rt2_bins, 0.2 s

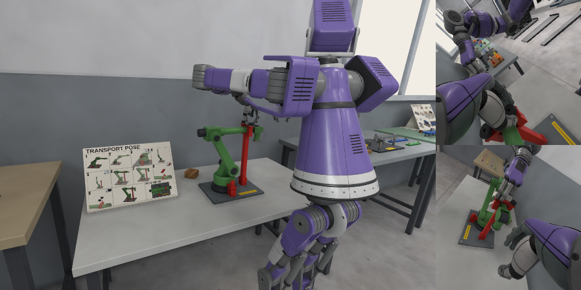R 459 -224 394, -1 -4 -100, 41 91 -4, 41, tips 15 19 124, 24 75 125, 6 75 126, -10 40 66. L 442 5 391, 0 0 -100, 13 99 0, 21, tips 16 -28 124, 24 -64 125, 6 -64 125, -10 -43 55. Base. Camera -557 675 614, 86 -42 -29, -42 -91 4

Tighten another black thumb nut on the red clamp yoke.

0 128 128 128 128 128 128 145 128 128 128 128 128 128 128 128 128 128 128 128 128 128 128 127 128 146 198 129 136 130 128 124 128 128 123 130 128 128 128 128 128 128
